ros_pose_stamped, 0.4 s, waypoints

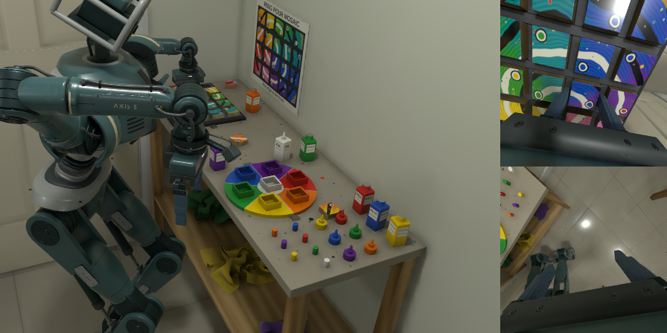R 361 -411 301, 0 0 -100, 0 -100 0, 110. L 105 586 33, -1 1 -100, -82 -57 0, 53. Base. Camera 566 -1245 923, -9 84 -53, 99 15 7
right_pose: {position: {x: 0.3609, y: -0.4110, z: 0.3005}, orientation: {x: -1.000, y: 0.000, z: 0.000, w: 0.000}}
right_gripper: {position: 0.1100}
left_pose: {position: {x: 0.1051, y: 0.5856, z: 0.0335}, orientation: {x: -0.886, y: 0.463, z: 0.005, w: 0.005}}
left_gripper: {position: 0.0530}
base: {forward: 0.0000, left: 0.0000, turn_left: 0.000}

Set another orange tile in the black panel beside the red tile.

left_pose: {position: {x: 0.1383, y: 0.5558, z: 0.0679}, orientation: {x: -0.839, y: 0.543, z: 0.005, w: 0.005}}
left_gripper: {position: 0.0600}
base: {forward: 0.0000, left: -0.0001, turn_left: 0.000}
